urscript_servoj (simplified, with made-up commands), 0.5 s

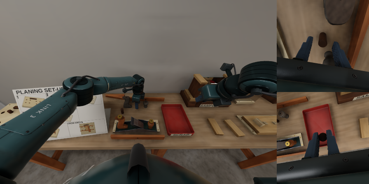R joints 103 79 -94 138 -107 79 -119, 403 -282 256, 50 0 -86, 0 -100 0, 17. L joints 83 -1 -109 47 -83 72 -56, 558 5 45, 0 1 -100, 97 -25 -1, 45. Torso joints 479. Base. Head 0 41. Camera 114 0 555, 75 0 -66, 0 -100 0
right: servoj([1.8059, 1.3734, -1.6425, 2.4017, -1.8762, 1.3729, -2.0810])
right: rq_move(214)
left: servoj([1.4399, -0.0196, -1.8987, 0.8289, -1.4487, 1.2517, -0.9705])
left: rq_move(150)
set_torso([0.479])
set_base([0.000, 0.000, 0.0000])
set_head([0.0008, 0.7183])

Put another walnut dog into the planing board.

right: rq_move(253)
left: rq_move(255)
